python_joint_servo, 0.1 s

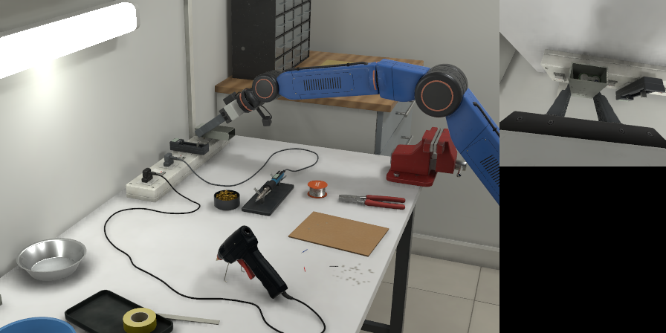R joints -42 35 65 5 26 -6, 1066 656 68, 57 56 -60, -70 72 0, 51. Camera -877 1313 790, 85 -36 -38, -39 -92 0
arm.servo_j([-0.731, 0.619, 1.138, 0.080, 0.453, -0.096])
arm.gripper.move(0.051)

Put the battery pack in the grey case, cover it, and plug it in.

arm.servo_j([-0.731, 0.623, 1.149, 0.083, 0.437, -0.099])
arm.gripper.move(0.041)
